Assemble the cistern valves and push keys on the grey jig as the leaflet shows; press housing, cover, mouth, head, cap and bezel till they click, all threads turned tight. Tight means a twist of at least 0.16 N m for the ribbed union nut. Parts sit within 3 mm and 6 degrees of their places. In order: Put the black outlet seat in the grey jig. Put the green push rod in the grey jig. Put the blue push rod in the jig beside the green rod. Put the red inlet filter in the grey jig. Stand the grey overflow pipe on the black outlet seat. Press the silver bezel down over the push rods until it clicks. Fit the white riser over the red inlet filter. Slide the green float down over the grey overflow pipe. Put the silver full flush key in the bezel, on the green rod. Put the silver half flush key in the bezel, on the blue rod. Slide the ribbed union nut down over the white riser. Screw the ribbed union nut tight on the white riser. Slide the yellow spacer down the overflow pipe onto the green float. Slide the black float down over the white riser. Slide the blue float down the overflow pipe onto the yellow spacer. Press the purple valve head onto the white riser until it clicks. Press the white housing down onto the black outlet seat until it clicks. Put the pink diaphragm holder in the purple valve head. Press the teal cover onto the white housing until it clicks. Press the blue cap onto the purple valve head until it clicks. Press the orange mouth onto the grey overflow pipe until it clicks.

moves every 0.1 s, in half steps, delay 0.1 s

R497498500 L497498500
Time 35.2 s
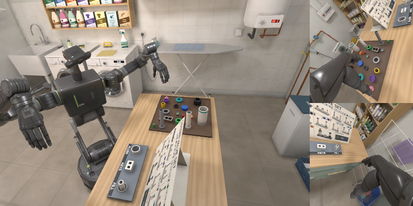C535 R377627379500600500559500419096t515488623i521606624m504606625r487607622l472604602e299623409 L498646532500600500441500581096t515512623i521394624m504394625r487393622l472396602e460642611

R497494500 L497494500e498496503
R496482502e502490501 L496482502e494478505
R495468504498500499500e502480504 L496468502498500499500e490460510
R495456504e503466507 L496456502e492448511
R496446502e503454510 L496446502e497442508
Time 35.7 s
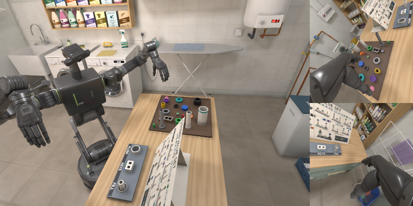C535 R377621380500600499559499419096t515488623i521606624m504606625r487607622l472604602e299619410 L498641532500600499441501581096t515512623i521394624m504394625r487393622l472396602e458636612

R497440500e506446512 L496438502e502442501
R497446500e506452509 L497444500e506450499
R498450499e503454510 L500450497e506454499
R500454497e501454508 L500452497e502452501
R500454497e500452510 L498452499e502452501
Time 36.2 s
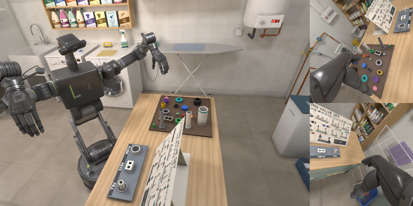C535 R377607380500600499559499419096t515488623i521606624m504606625r487607622l472604602e301606413 L497627533500600499441501581096t515512623i521394624m504394625r487393622l472396602e459623612

R498456499e501456508 L498454499e502456501
R498458499e500458507 L498456499e502456501
R500458497e500456507 L500456497e502454501
R500456497e501454506 L500454497e503454500
R500454497e501452506 L500452497e503452500
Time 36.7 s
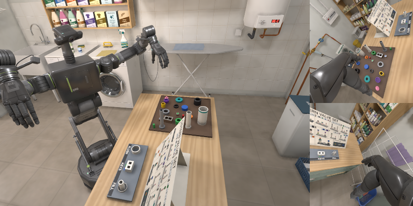C535 R377596380500600499559500419096t515488623i521606624m504606625r487607622l472604602e301594414 L498616533500600499441501581096t515512623i521394624m504394625r487393622l472396602e460611612

R500454497e501452506 L500452497e500450500
R500456497e502454504 L500454497e500450500
R500460497e500458503 L498456499e498448503
R497470498e497464500 L498466499502500501500e490444510
R497482498502500501500e497476500 L498480499e490456507
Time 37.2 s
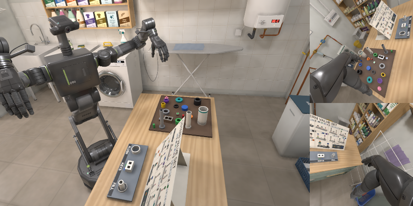C535 R378586379500600499559500419096t515488623i521606624m504606625r487607622l472604602e301584415 L498606532500600500441500581096t515512623i521394624m504394625r487393622l472396602e459599613

hold
L497496498
hold
hold
hold
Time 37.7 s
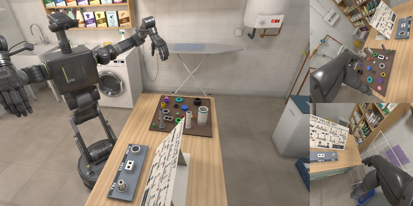C535 R377585379499600500559500419096t515488623i521606624m504606625r487607622l472604602e301582415 L498605532500600500441500581096t515512623i521394624m504394625r487393622l472396602e459596614

hold
B505497500
B515491500
B527484500
B538478501
B547474501
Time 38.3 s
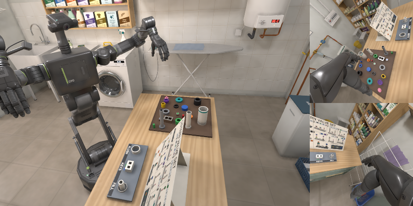C535 R378584372500600499559500419096t515488623i521606624m504606625r487607622l472604602e303583403 L498605525500600499441500581096t515512623i521394624m504394625r487393622l472396602e461597601

B552471500
B551470500
B549471501
B543476501
B535480500
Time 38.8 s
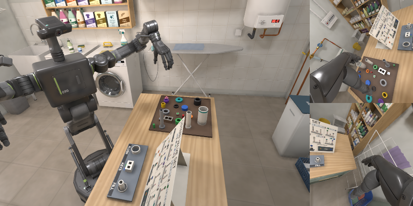C535 R382586338499600501559501419096t515488623i521606624m504606625r487607622l472604602e306582372 L502605491500600500441499581096t515512623i521394624m504394625r487393622l472396602e463596571

B524486500
B512493500
hold
R499492512498500499500
hold
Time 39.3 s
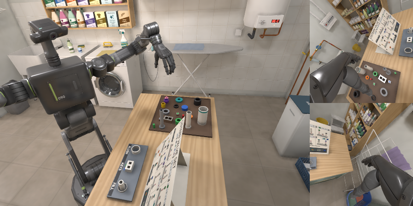C535 R383585329500600500559500419096t515488623i521606624m504606625r487607622l472604602e306582365 L503605482500600500441500581096t515512623i521394624m504394625r487393622l472396602e463596564

hold
hold
R499504492
hold
hold
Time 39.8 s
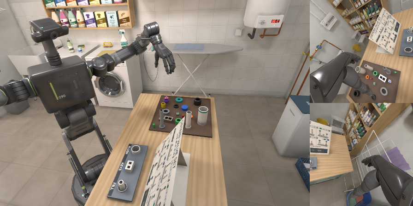C535 R383585329500600500559500419096t515488623i521606624m504606625r487607622l472604602e307582365 L504605482500600500441500581096t515512623i521394624m504394625r487393622l472396602e464596564

hold
hold
hold
Lm500503500
Li498500500m500520498r500513502l500503502
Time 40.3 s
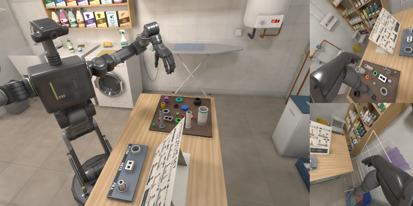C535 R383585329500600500559500419096t515488623i521606624m504606625r487607622l472604602e307582365 L503605482500600500441500581096t515512623i521394624m504394625r487393622l472396602e464596564

Li496500500m500547483r501546492l502524507
Li495500500m502555459r502561468l506556494
Lm502539454r502549450l507561465
Li498500500m502515468r502521458l504537454
Ll501509465
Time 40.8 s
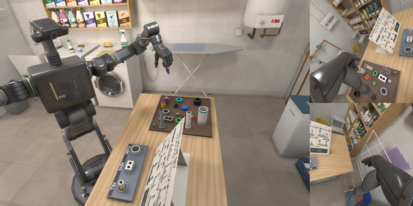C535 R383585329500600500559500419096t515488623i521606624m504606625r487607622l472604602e307582365 L503605482500600500441500581071t515512623i516396624m506456578r490460576l479463575e464596564

Lm500500496l500500488
Lt500499500i500501500r500499495l501499495
L506506512500502500500t500494501i500507501
L518516530500506500500t500489501i500511501
L531536549500508500500t500485501i500514501
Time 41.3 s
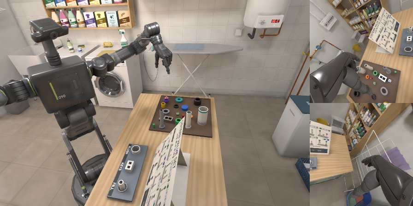C535 R383585329500600500559500419096t515488623i521606624m504606625r487607622l472604602e307582365 L505607485499600500442499582062t515506624i516402625m506456574r490460567l479461560e461595566

L538560561500512500500t500487500i500514500r500500499
L538582561500512500500t500488500i500513500
L535594554498510499500t500496500i500502500
L529598545498508499500t500485499i500513499m500500498r500500498l500500499
L527600541501508498500t500497500i500504500m501500500r500501500l500499500
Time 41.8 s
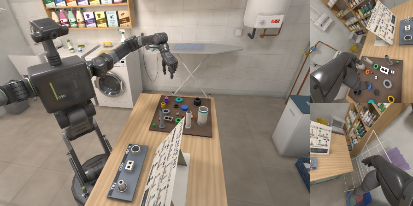C535 R383585329500600500559500419096t515488623i521606624m504606625r487607622l472604602e307582365 L514627499499600499450500587037t515489624i515418625m506456574r490460566l479461559e451593575

L525602537501508498500t500496500r500500501l500500501
L525602537501508498500m500500501r500500501l500500501
L525602537500508500500
L525602537500508500500
L525604537501508498500
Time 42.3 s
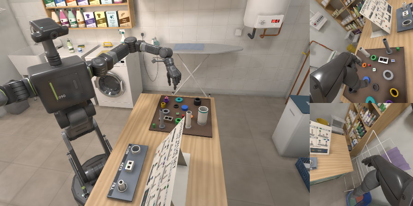C535 R383585329500600500559500419096t515488623i521606624m504606625r487607622l472604602e307582365 L521654509499600500457500590032t515485624i516421625m506456574r490460567l479461560e450596576

L525602537501508498500
L522604535501508498500
L520606534500508500500
L516592526500508500500
L511572515501506498500
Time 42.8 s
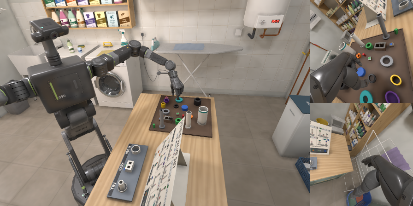C535 R383585329500600500559500419096t515488623i521606624m504606625r487607622l472604602e307582365 L527680518499600500463500593032t515485624i516421625m506456574r490460567l479461560e456603572

L505542506
L500516503
hold
hold
L498498499
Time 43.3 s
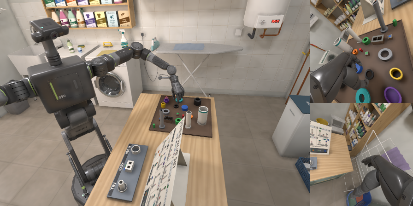C535 R383585329500600500559500419096t515488623i521606624m504606625r487607622l472604602e307582365 L528686519500600500464500593032t515485624i516421625m506456574r490460567l479461560e458604571

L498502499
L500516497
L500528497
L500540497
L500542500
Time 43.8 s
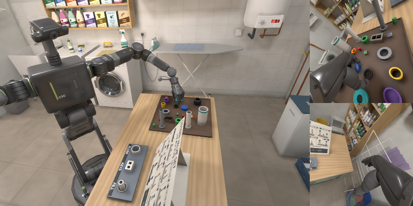C535 R383585329500600500559500419096t515488623i521606624m504606625r487607622l472604602e307582365 L528691519500600500464500593032t515485624i516421625m506456574r490460567l479461560e460606569

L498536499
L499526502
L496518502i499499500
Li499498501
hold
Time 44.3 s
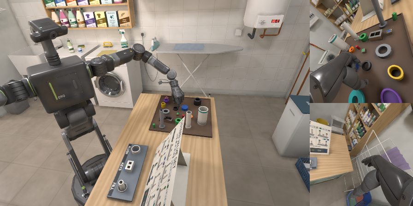C535 R382585329500600500559500419096t515488623i521606624m504606625r487607622l472604602e307582365 L528695518501600498464502593031t515485624i515422624m506456574r490460567l479461560e461607567

hold
L499496502
L497476500
L496456482503488502500i500498501
L490446466502478501500i500501500
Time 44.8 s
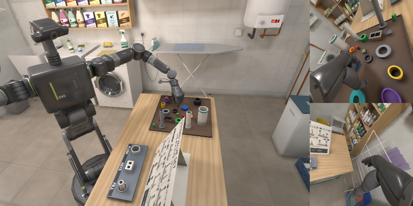C535 R384585329500600500559500419096t515488623i521606624m504606625r487607622l472604602e307582365 L528691518500600500462500592032t515485624i515420626m506456574r490460567l479461560e460605569

L486460461500476500500
L489478470500480500500
L496492482500488500500
hold
hold
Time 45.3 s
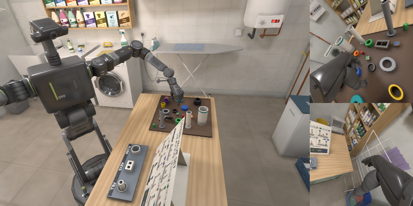C535 R383585329500600500559500419096t515488623i521606624m504606625r487607622l472604602e307582365 L526686512500600500449500586031t515485624i515421626m506456574r490460567l479461560e458602570

hold
hold
hold
L497496498
L497494498
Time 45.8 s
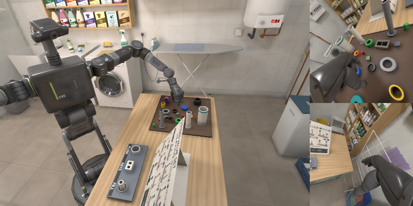C535 R383585329500600500559500419096t515488623i521606624m504606625r487607622l472604602e307582365 L526686511500600500449500586031t515485624i515421626m506456574r490460567l479461560e458602570

hold
hold
hold
L497488498500492500500
L497476498500482500500
L496466492500472500500
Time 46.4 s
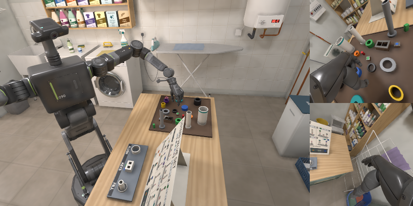C535 R383585329500600500559500419096t515488623i521606624m504606625r487607622l472604602e307582365 L526684511500600500446500584031t515485624i515421626m506456574r490460567l479461560e457600571

L493464485501466498500
L490474476503464500500e500464493
L491490471502464501500
L492512470499462502500
L493530475498464499500
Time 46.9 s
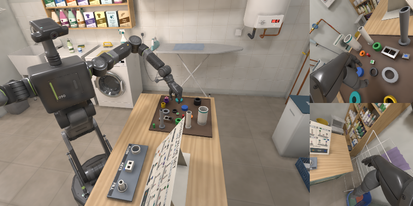C535 R383585329500600500559500419096t515488623i521606624m504606625r487607622l472604602e307582365 L524679507500600501424499565031t515485624i515421626m506456574r490460567l479461560e458592569

L496532485498468499500
L499526494500476500500
L498512499500486500500
hold
hold
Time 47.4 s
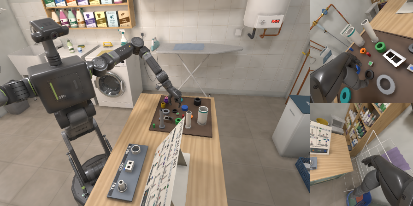C535 R384585329500600500559500419096t515488623i521606624m504606625r487607622l472604602e307582365 L524686504500600500413500548031t515485624i515421626m506456574r490460567l479461560e460595567

L498498499
hold
L498506499
L498518499
L498532499
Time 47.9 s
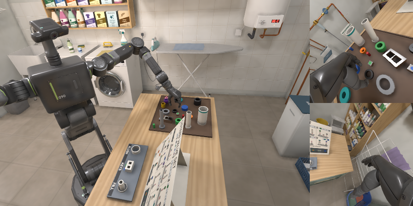C535 R383585329500600500559500419096t515488623i521606624m504606625r487607622l472604602e307582365 L524688504500600500412500548031t515485624i515421626m506456574r490460567l479461560e461596567

L498542499
L498540499
L498534499501500498500
L498520499
L498508499
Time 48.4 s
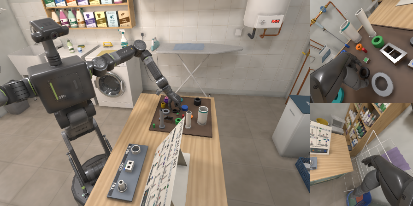C535 R384585329500600500559500419096t515488623i521606624m504606625r487607622l472604602e307582365 L524697504500600501413500549031t515485624i515421626m506456574r490460567l479461560e464600564

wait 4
L500498500
hold
hold
hold
Lt500495500i500506500
hold
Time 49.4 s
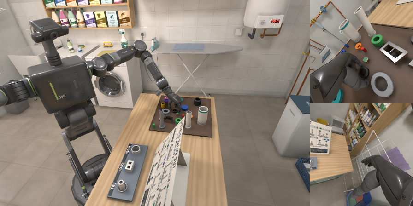C535 R383585329500600500559500419096t515488623i521606624m504606625r487607622l472604602e307582365 L524697504500600501412500548031t515485624i515422626m506456574r490460567l479461560e464600564

Lt500495500i500506500
Lt500496500i500506500
Lt500496500i500506500
Lt500501500i500502500
Lt500494499i501507498m500500499r500500499l500500499
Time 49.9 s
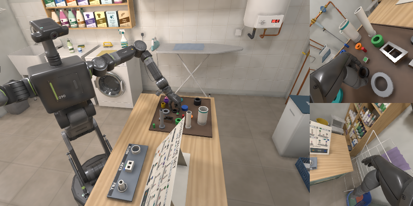C535 R383585329500600500559500419096t515488623i521606624m504606625r487607622l472604602e307582365 L524697504500600501412500548022t515480625i515429626m506456574r490460567l479461560e464600564

L498494499t501487497i502513496m500500497r500500497l501500497
L495476497t501482496i502517495
L491454491m500500497r500500497l501500497
L479432475t501482496m500500497r500500497l501500497
L465416456m500500497r500500497
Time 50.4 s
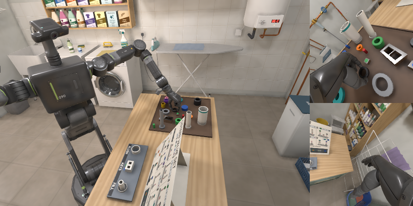C535 R384585329500600500559500419096t515488623i521606624m504606625r487607622l472604602e307582365 L523692503500600501412500548020t515479624i515431625m506456571r490460563l479461557e462597566

L456410444m500500497r500500497l500500498
L452412439m500500497r500500497l500500498
L449416434
L449418434t502483496m500500497r500499498l500499498
L446424432
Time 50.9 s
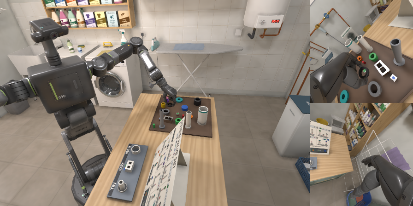C535 R383585329500600500559500419096t515488623i521606624m504606625r487607622l472604602e307582365 L512670489501600501412500548020t515479624i515431625m506456566r490460559l479461553e460595568

L443428428
L439438424m500499498r500499499l500499499
L434452421
L430476416
L431498411r499499499l500499499
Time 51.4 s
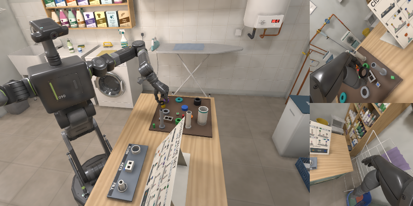C535 R383585329500600500559500419096t515488623i521606624m504606625r487607622l472604602e307582365 L497655470500600501412500548021t515479624i515431625m506455563r490459557l478459552e469603559

L433520411
L435534412e554568401
L438544414r500499499e544564394
L441546414
L441548414
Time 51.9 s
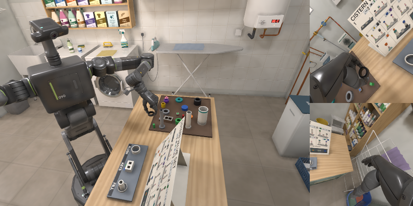C535 R383585329500600500559500419096t515488623i521606624m504606625r487607622l472604602e307582365 L481662448500600501412500548021t515479624i515431625m506455563r490458556l478458551e481620533

L443550415
L443552415
L444554416
L446552420
L449554427e481542413
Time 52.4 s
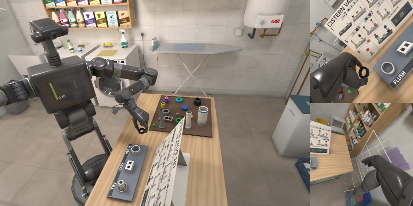C535 R383585329500600500559500419096t515488623i521606624m504606625r487607622l472604602e307582365 L468676426500600501412499548021t515479624i515431625m506455563r490457556l478458551e481636506

L460548442
L475538460
L487522481
hold
L499498502
